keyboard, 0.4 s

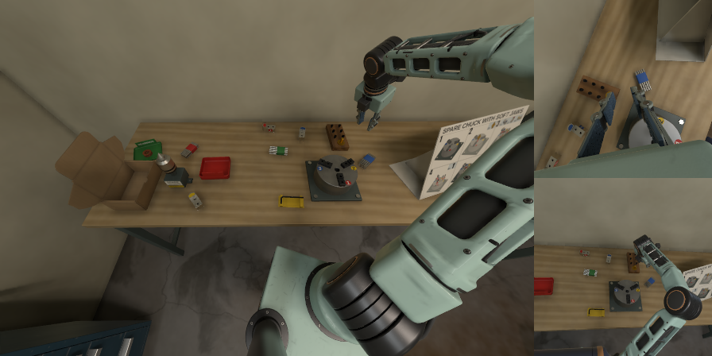R 387 464 563, 34 91 24, 59 -1 -81, 36. Base. Camera 1517, 0 84 55, 100 0 0

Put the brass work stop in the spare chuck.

> a31 f72 w38 q4
